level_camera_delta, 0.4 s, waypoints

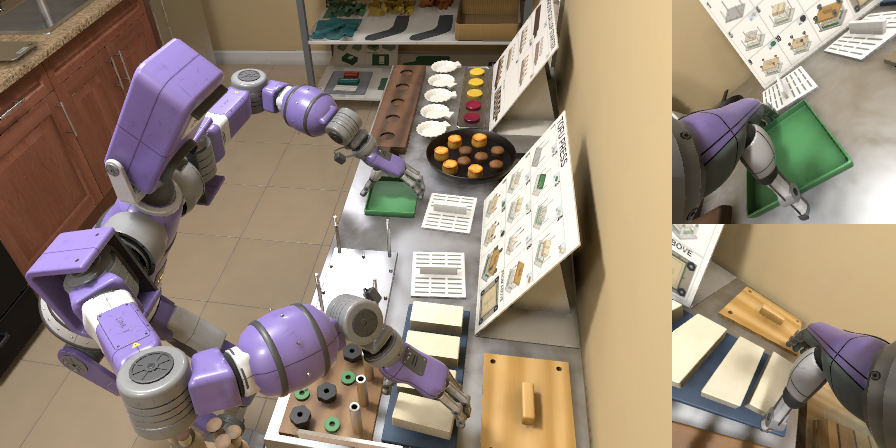R 61 869 545, 0 100 0, 94 1 -34, 96, tips 15 -18 120, 21 111 121, 4 112 122, -12 112 119. L 49 924 1169, 3 100 -1, -98 3 22, 96, tips 15 26 115, 21 -120 116, 4 -120 117, -13 -119 114. Base. Camera 936, -7 65 76, 99 10 0

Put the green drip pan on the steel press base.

Rt500499500i500500500m500500500r500500500 L500500500t500496502i500507503m500499499r500505503
